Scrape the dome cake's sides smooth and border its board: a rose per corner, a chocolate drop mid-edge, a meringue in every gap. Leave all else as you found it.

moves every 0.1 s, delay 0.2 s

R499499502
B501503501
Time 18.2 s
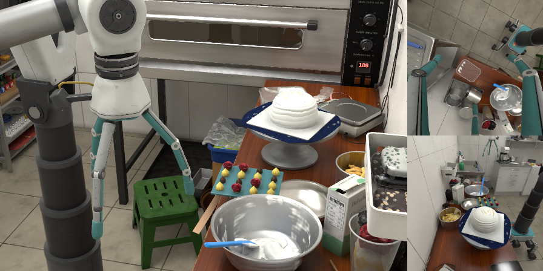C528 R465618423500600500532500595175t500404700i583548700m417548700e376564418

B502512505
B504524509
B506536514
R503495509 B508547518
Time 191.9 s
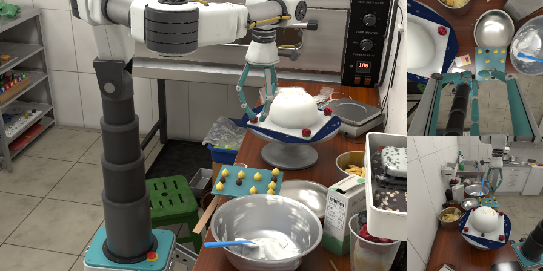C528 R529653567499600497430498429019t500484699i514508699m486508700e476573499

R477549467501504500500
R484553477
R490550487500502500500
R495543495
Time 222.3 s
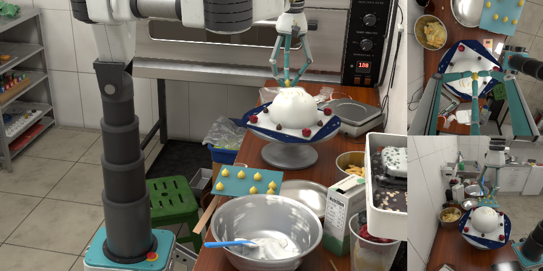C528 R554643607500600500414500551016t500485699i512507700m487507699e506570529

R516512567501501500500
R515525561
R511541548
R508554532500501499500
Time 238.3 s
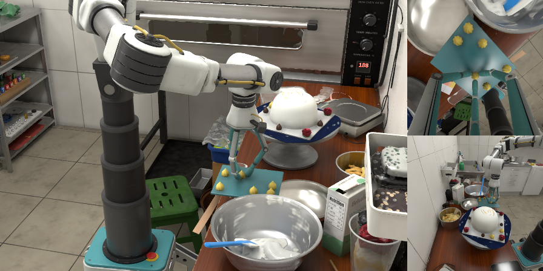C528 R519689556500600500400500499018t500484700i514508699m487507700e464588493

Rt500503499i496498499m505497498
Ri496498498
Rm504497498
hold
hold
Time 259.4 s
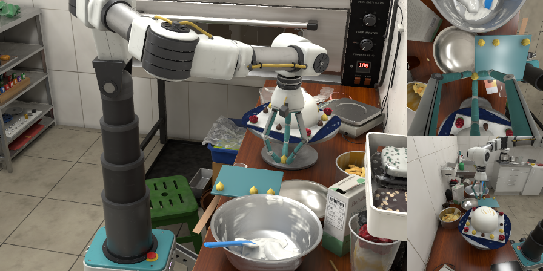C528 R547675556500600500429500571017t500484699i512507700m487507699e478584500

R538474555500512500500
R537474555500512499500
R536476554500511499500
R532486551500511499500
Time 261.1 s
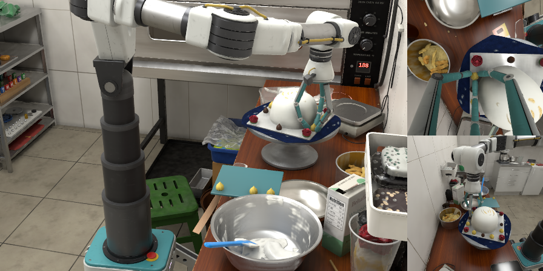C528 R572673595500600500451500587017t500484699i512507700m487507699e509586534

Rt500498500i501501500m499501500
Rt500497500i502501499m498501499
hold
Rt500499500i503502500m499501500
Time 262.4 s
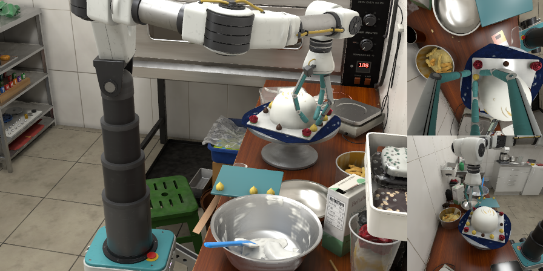C528 R570665589500600500450500587025t500481699i517510700m484509699e506582528

R462511444500494500500e456500454
R462511444500494500500
R462511444500494501500
R462512444500494501500
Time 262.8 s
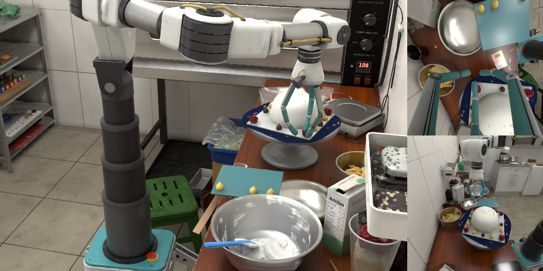C528 R559667571501600500445500583026t500481699i517510700m483509699e493581512

R462511444499494501500
R463511445499495500500
R466512449499495500500
R470516457500496500500
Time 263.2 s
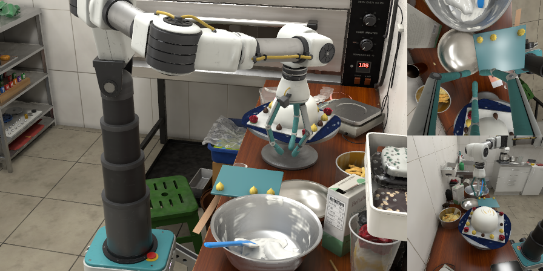C528 R547671552500600500439500579026t500481699i517510700m483509699e477582500

R477520469
R486525482500498500500
R494522492
R498515498
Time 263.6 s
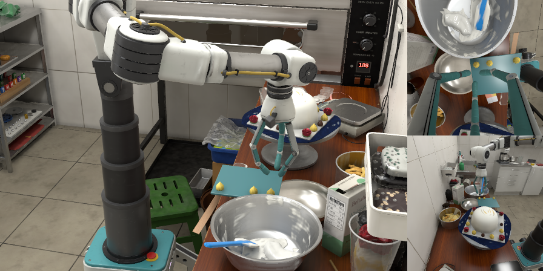C528 R538676537500600500436500576026t500481699i517510700m483509699e463583492

hold
hold
hold
hold
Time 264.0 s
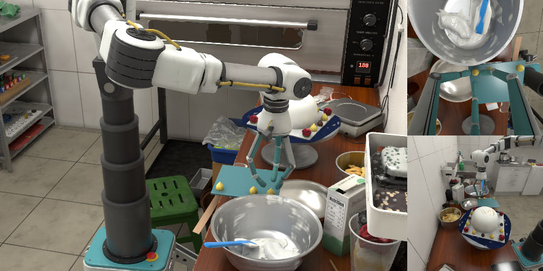C528 R536682534500600500435500576026t500481699i517510700m483509699e462585492

R499504502t500498500i501501500m499501500
R498510502e502501501
R498515501
R499515501
R499512501
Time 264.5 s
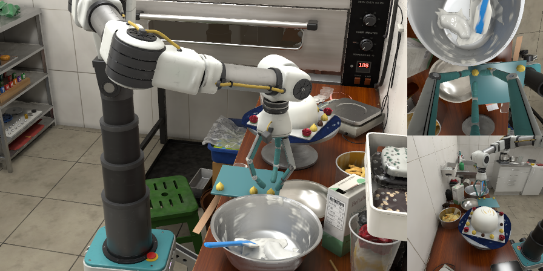C528 R536684534500600500435500576028t500479699i517510700m482510699e462585492

R499508501
R499504501
hold
hold
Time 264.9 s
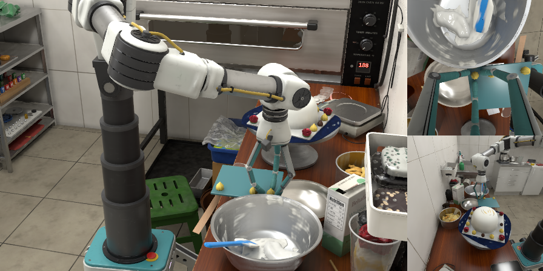C528 R536689534500600500435500576029t500479699i518511700m482510699e463586492

hold
Rt500502500i497498500m502499500
Rt500504500i495497500m504498500
Rt500504500
Rt500504500i495497500m504498500
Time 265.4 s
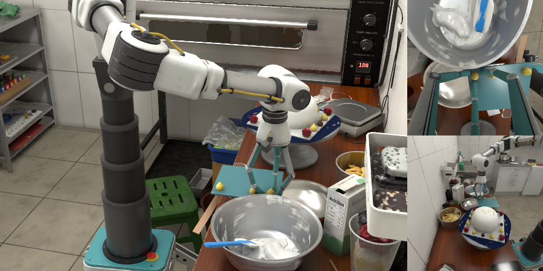C528 R536689534500600500435500576026t500480699i516510700m483510699e463586492

Rt500504500i495497500m504498500
Rt500504500m504498500
Rt500503499i495497498m504498499
Rm504497498
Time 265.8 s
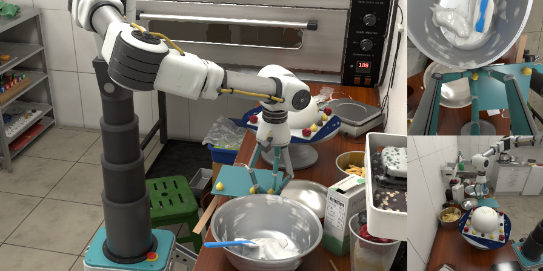C528 R536689534500600500435500576018t500484700i512507700m486508700e463586492

hold
hold
Rm504498499
hold
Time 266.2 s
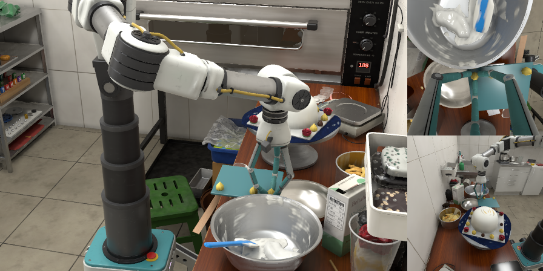C528 R536689534500600500435500576017t500484699i512507700m487507699e463586492

hold
R499497501500500501500
R499494502
R500485503
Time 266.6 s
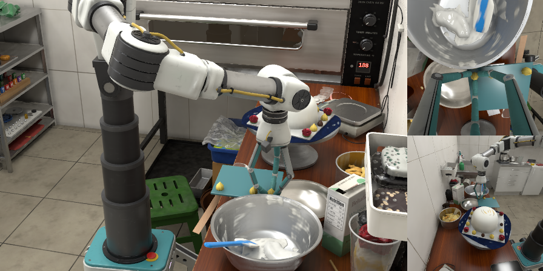C528 R536689534500600500435500576017t500484699i512507700m486508700e463586492

R499476506
R499471518500503500500
R498472532500505500500
R498475549499508500500
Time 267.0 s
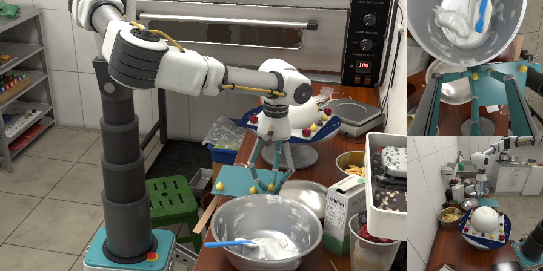C528 R536684535500600500435500576017t500484699i512507700m486508700e463585492

R498478560499509500500
R498479566500510500500e532496516
R498480568500511500500
R497480569500511500500
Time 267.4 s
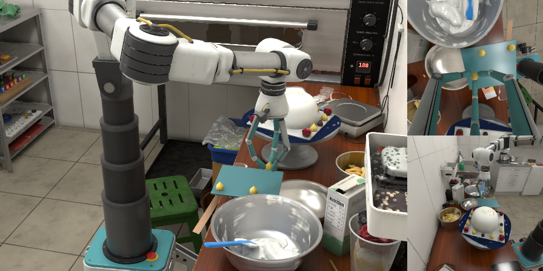C528 R536677550500600500442500581017t500484699i512507700m486508700e468584494

R497481569500511501500
R498481569501511500500
R498481569501511500500
R497481569501511500500e540497536
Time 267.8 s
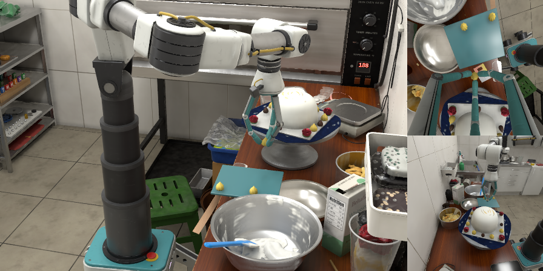C528 R535670573500600500452500588017t500484699i512507700m486508700e481583502

R497480568500511500500
R497481568500511500500
R498483567500510500500
R499493561500509500500
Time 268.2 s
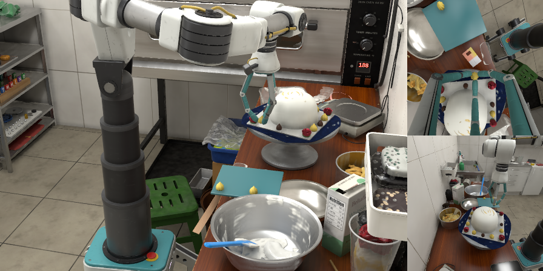C528 R534665595500600500464500593017t500484699i512507700m486508700e495582514

R501505552500508500500
R502520537501506500500
R504529523501504500500
R503529511500502500500
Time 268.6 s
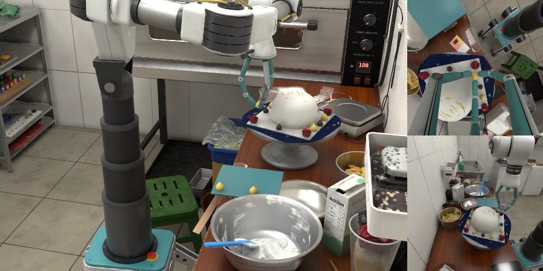C528 R534663614499600500473500596017t500484699i512507700m486508700e506582529

R503524504
R501514501
R500506501500500499500
hold
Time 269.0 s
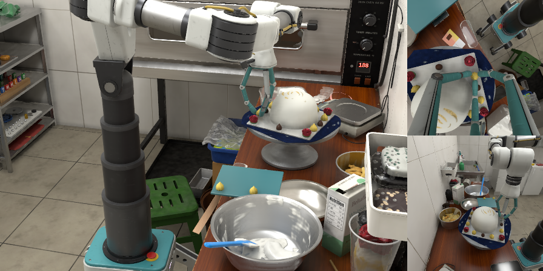C528 R535672618499600500476500597017t500484699i512507700m486508700e509587535

R499499501
hold
hold
Rt500501499i498499499m502499499
Rt500501500i500500501m500500501
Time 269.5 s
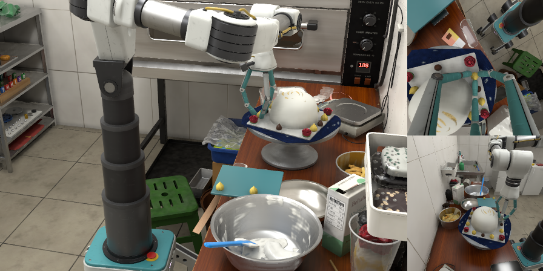C528 R536673618500600500476500597017t500484699i512507700m486508700e509588535

Rt500499500i501500500m499501500
Rt500498500i501501500m498501500
Rt500497500i502501499m498501499
Rm498501500
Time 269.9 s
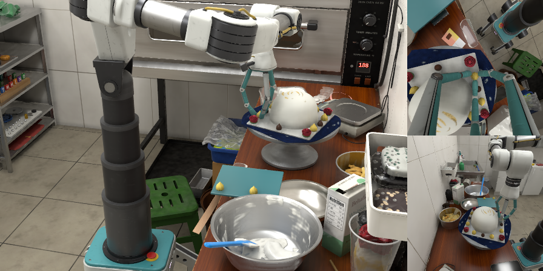C528 R536673618500600500476500597019t500483699i513508700m485508700e509588534

Ri504502500
hold
R498492501i502501500
R497481500e499488495
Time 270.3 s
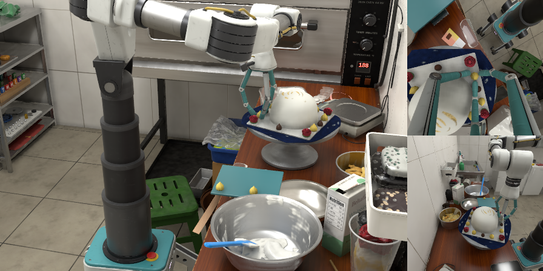C528 R536673618500600500476500597025t500481699i516509700m484509700e509588535

R494473494500499500500
R493472483500497500500
R491480468500494500500
R491493453500492500500
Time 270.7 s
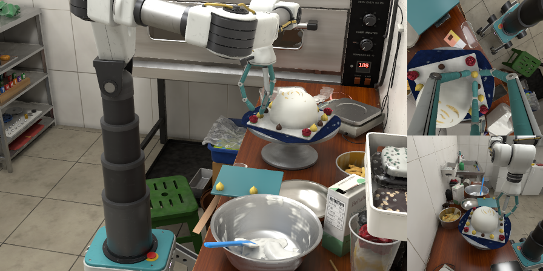C528 R535668617500600500475500597025t500481699i517510700m484509700e509585534

R491504442500490500500
R491511436500489500500
R491513434499489501500
R491514434499489501500e453498454
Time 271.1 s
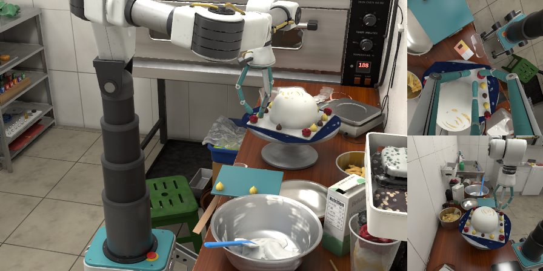C528 R532665602500600500467500594025t500481699i517510700m484509700e501583521

R491513435499489500500
R491513435500489500500
R491513435500489500500
R491513435500489500500
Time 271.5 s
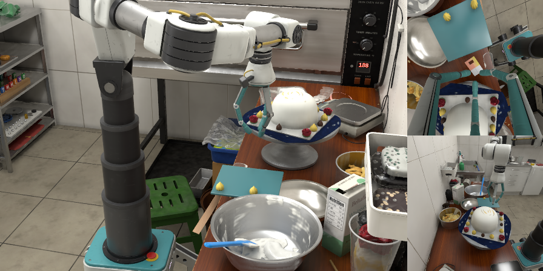C528 R530670579500600500455500589025t500481699i517510700m484509700e486583506

R492513435499489500500
R492513436499489500500
R492512440499490500500
R492510447500491500500e463496485
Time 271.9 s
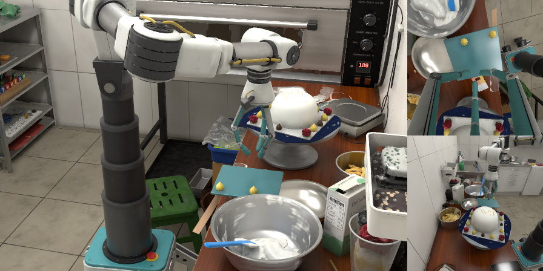C528 R528675557500600501444499583025t500481699i517510700m484509700e470583495

R494511458500493500500
R496513472499495500500
R498513484499497500500
R498509493
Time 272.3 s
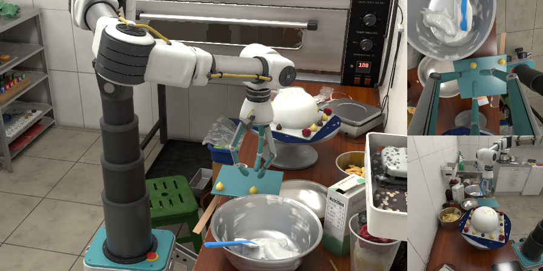C528 R526679540500600501436499577025t500481699i517510700m484509700e458582490

hold
hold
hold
hold
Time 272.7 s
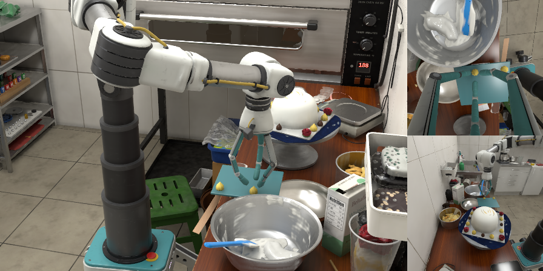C528 R525682537499600500435500576025t500481699i517510700m484509700e456583489

R499504502500500499500t500499500i501501500m498501500
R499510502
R499515502t500499500
R500515501
R500512501
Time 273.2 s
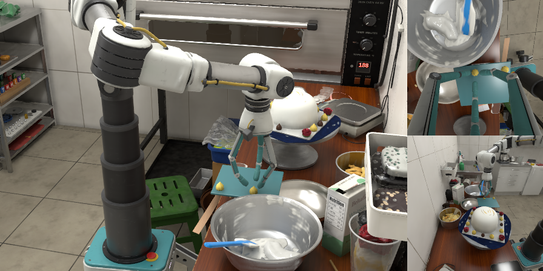C528 R525684537500600500435500576028t500480699i517510700m482510700e456583489

R499508501
hold
R499501501
hold
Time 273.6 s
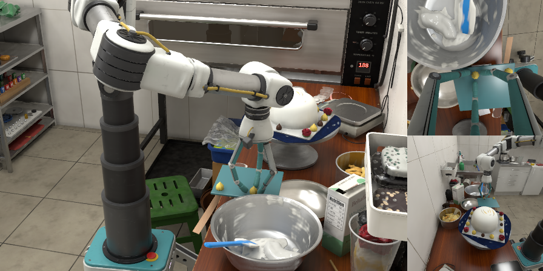C528 R525688537500600500435500576028t500479699i518511700m482510700e457585490

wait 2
Rt500505500i495497500m505497500
hold
Rt500505500i495497500m505497500
Rt500505500i495497500m505497500
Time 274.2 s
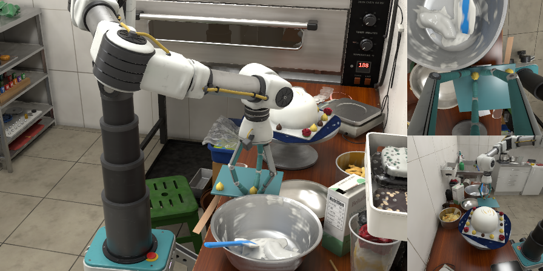C528 R525689537500600500435500576026t500480699i517510700m482510700e457585490

Rt500501500i499499499m502499499
Rt500503499i495497498m505497498
hold
hold
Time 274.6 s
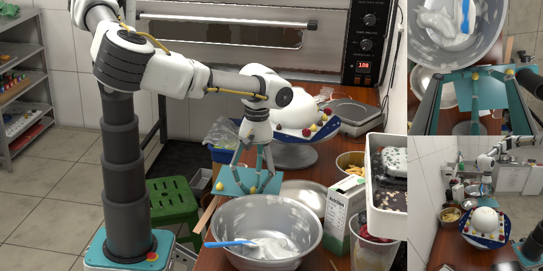C528 R525689537500600500435500576017t500485700i513508700m486508700e457585490

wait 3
R499497502
R499490502
R500480503
R502473512500499500500
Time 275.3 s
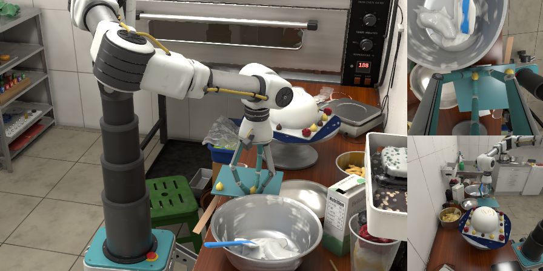C528 R525689537500600500435500576017t500485700i513507700m487507700e457585490

R504472526500498500500
R507475543500497500500
R511478556500496501500e536497514
R512481564500496501500e545498520
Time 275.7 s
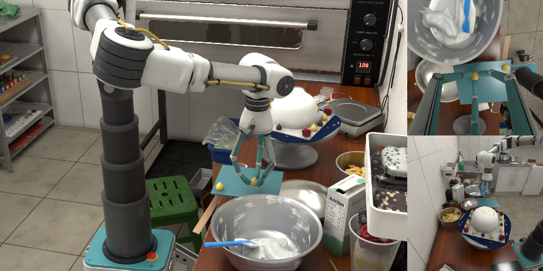C528 R526682540500600500434500575017t500485700i513507700m487507700e457583490

R513482568500495501500e549497524
R512483569500495500500
R512483569500495500500
R513483569500496500500
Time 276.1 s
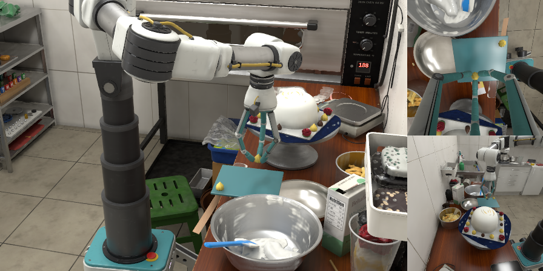C528 R530676559500600500431500572017t500485700i513507700m487507700e471583496

R513483569500496500500
R512484567500496499500
R511485562501496499500
R510492552501496499500
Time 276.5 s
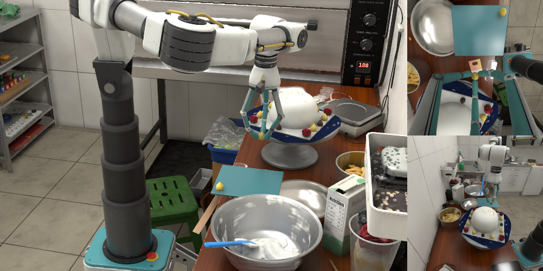C528 R534671581499600500427500569017t500485700i513507700m487507700e488583508

R508503539
R507512526500498500500e515505519
R504517515
R502515507
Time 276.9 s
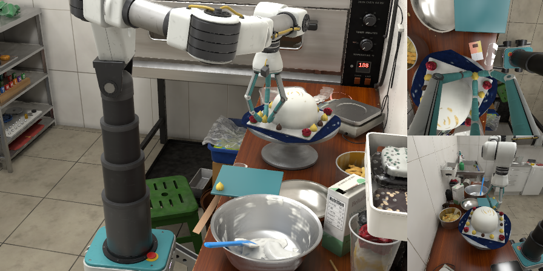C528 R538668599500600500424500565017t500485700i513507700m487507700e500583520

hold
hold
hold
hold
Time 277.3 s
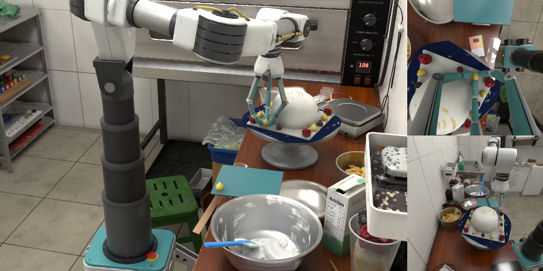C528 R539673603500600500424500565017t500485700i513507700m487507700e502585524

Rt500502499i498499499m502499499
Rt500499500i500500501m500500501
Ri501501500m499500500
Rt500498500i501501500m499501500
Rt500498500i502501499m498501499
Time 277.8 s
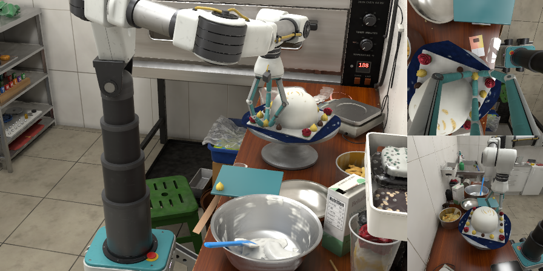C528 R539673603500600500424500565018t500484699i513508700m486508700e502585524

Rt500497500i503501500m497502500
Rt500498500
Rm499501500
R498493500
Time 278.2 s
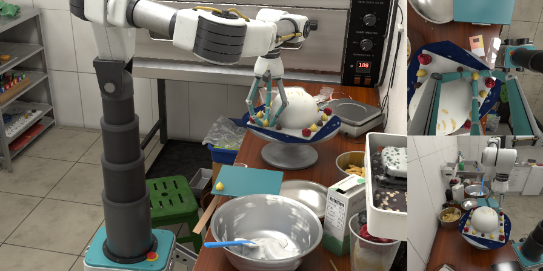C528 R539673603500600500424500565023t500482700i515509700m484509700e502585524

R496483498
R492478491
R485481481
R478490467
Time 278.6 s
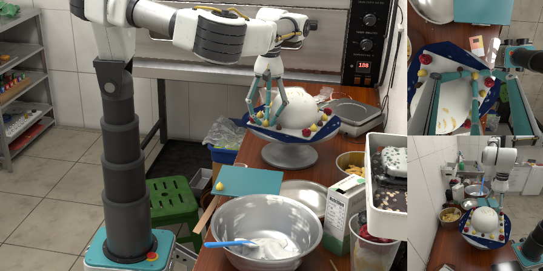C528 R539672603500600500424500565025t500481699i516509700m483510700e502584523

R472498455
R468504447
R465507444
R465508443499499500500
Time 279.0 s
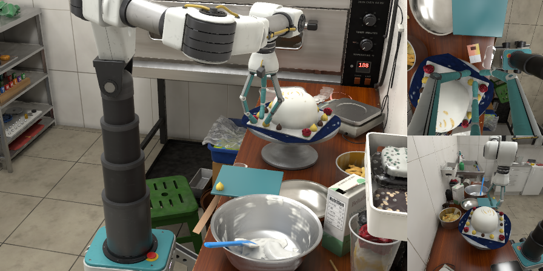C528 R533667593500600500424500565025t500481699i517509700m483510700e495582514

R465508443e440495459
R465508444
R465508444
R465508444500499501500
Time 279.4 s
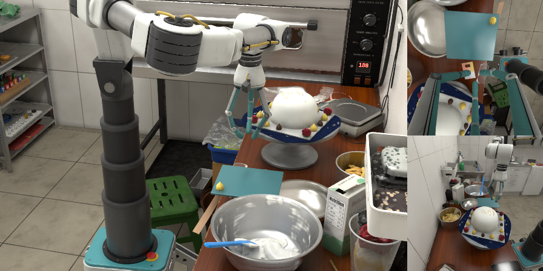C528 R522670574501600500423500564025t500481699i517509700m483510700e477582499

R466507445
R469509450
R474513457
R481518469
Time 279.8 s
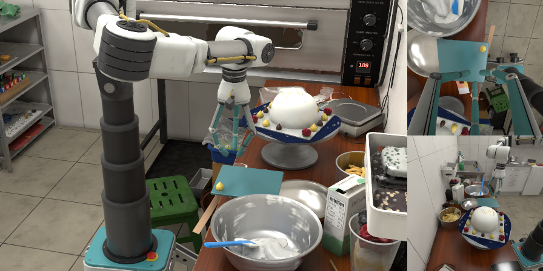C528 R511673555500600500423500563025t500481699i517509700m483510700e455581489

R488524482
R494522493
hold
hold
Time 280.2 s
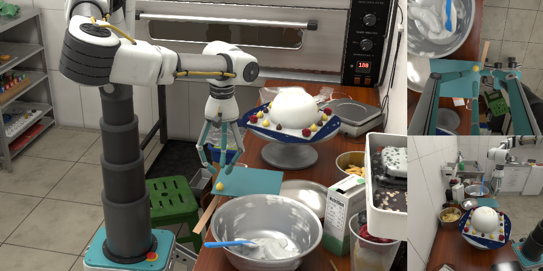C528 R504678543500600501422500563025t500481699i517509700m483510700e442581485

hold
hold
R499505501t500498500i502501500m499501500
R499510501
